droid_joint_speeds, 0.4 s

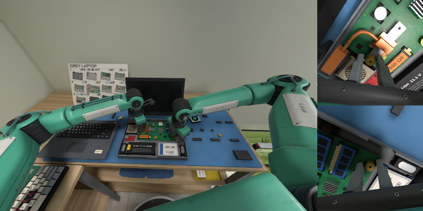R joints 96 48 -107 131 -96 78 -29, 419 -179 831, 0 1 -100, -93 -37 -1, 25. L joints 79 19 -84 102 80 -94 7, 521 -1 840, 0 0 -100, -97 -26 0, 25. Torso joints 537. Base. Camera 137 -20 1335, 73 -17 -66, -23 -97 0

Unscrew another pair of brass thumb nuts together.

[-0.11, 0.01, 0.10, 0.00, -0.03, 0.08, 2.25, 0.78, 0.06, 0.01, -0.08, 0.00, 0.05, 0.08, -2.23, 0.78, 0.005, 0.000, 0.000, 0.000]
